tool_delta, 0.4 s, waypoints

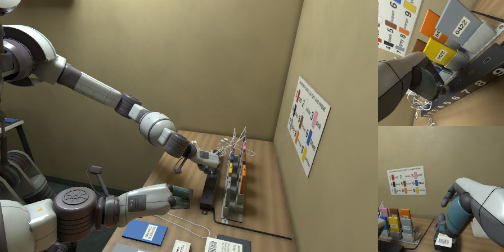R -16 436 439, 56 62 55, 82 -50 -28, 9, tips 24 37 134, 26 79 135, 9 54 93. L 119 639 828, 22 87 44, -98 18 12, 0, tips 22 -46 153, 24 -70 155, 9 -56 79. Base. Camera 718, 1 44 90, 100 -2 0

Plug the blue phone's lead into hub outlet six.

R500500500t500500500i500500500m500500499 L502501502501496500500t502487496i502515495m500500500 B500500500
